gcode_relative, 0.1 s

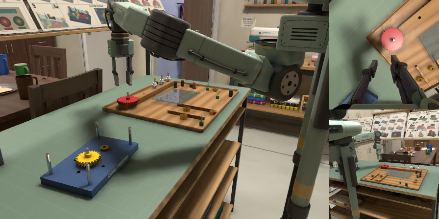R 743 36 137, -1 0 -100, -63 -78 0, 34. Base. Camera 166 795 384, 43 -83 -36, -88 -47 0

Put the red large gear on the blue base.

G91 G1 X6.2 Y-15.2 Z-4.7 A0.1 B0.2 C-0.1 S34.0
